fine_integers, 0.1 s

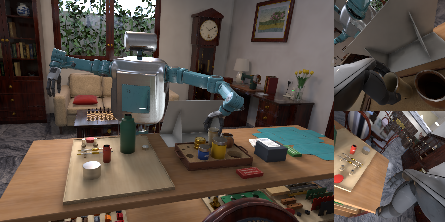R 468 -360 1093, 0 0 -100, 98 18 0, 67, tips 16 6 124, 24 87 125, 7 88 126. L 403 520 947, 1 0 -100, 57 82 0, 49, tips 16 -14 124, 23 -78 125, 6 -78 126. Base. Camera 1617 450 1391, -95 -15 -28, -17 98 6
46833,-36021,109326,-20154,-24056,14,6659,1552,594,12442,2388,8726,12533,661,8781,12576,40259,51984,94748,9338,29931,-33,4922,1566,-1376,12424,2330,-7824,12531,626,-7772,12589,0,0,0

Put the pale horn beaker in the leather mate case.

46846,-35995,109308,-20153,-24056,19,6713,1556,503,12440,2382,8680,12530,658,8797,12578,40215,52076,94248,9342,29943,-17,3405,1824,-4438,11722,2178,-6347,12304,611,-6267,12222,6,-8,0
